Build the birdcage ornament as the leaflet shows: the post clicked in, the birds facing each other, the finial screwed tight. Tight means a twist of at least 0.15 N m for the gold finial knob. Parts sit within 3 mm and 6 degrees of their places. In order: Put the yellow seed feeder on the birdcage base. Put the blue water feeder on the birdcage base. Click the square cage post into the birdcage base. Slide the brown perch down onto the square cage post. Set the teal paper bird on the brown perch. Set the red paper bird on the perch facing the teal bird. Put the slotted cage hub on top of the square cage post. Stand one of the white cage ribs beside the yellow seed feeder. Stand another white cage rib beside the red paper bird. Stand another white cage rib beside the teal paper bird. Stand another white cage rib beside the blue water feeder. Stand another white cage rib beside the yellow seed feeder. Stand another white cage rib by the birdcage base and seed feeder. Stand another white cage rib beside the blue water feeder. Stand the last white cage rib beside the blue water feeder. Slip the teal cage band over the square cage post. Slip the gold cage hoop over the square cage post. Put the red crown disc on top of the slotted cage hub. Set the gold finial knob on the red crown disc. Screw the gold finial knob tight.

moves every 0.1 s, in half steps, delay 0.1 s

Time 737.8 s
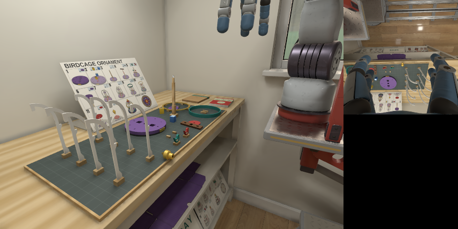C519 R537490346500600500446500416126t518426647i518574647m482574647r482426647e608406406

hold
B500502504
B500507513
B500515527
B500522541
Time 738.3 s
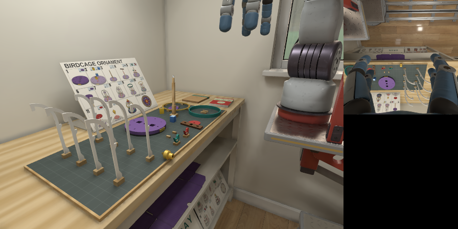C519 R537490341500600500448500415126t518426647i518574647m482574647r482426647e607406404

B501529553
B503535563
B505540571
B506542576
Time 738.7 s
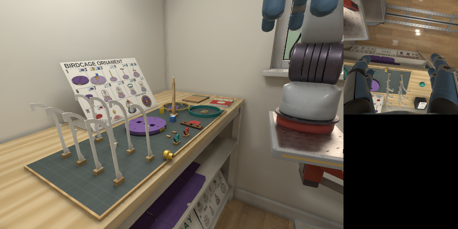C519 R538490302500600500465500406126t518426647i518574647m482574647r482426647e595406375

B509543579
B512543579
B514541577
B515537572
